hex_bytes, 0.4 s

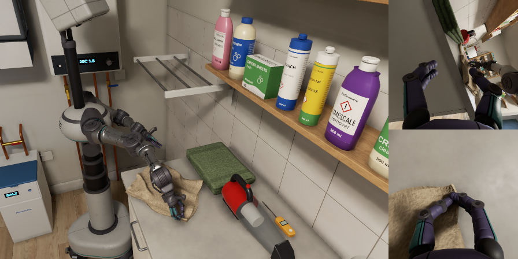R -2 816 722, 45 85 -27, -47 -3 -88, 1, tips 0 -6 95, 8 0 94, -8 10 97. L -146 820 1207, 74 8 -67, -28 -87 -41, 45, tips 0 29 96, 8 -28 97, -8 -28 97. Camera 843, 3 51 86, 100 -6 0

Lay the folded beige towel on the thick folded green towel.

7F9820804800800800A0B8007F67FE80081E7FC80080A7FB80080080080080080073D800800800800800800800800800
